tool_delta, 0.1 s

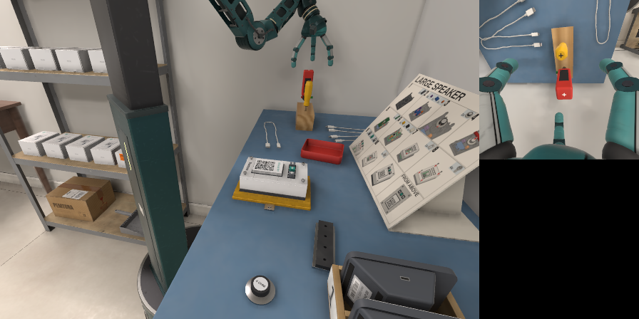R 294 121 1053, 9 99 4, -69 3 72, 141, tips 0 -80 152, 68 39 153, -68 39 152. Base. Camera 1239, 0 48 88, 100 0 0

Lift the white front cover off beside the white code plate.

R547468513504495511499t500501500i500500500m500500500
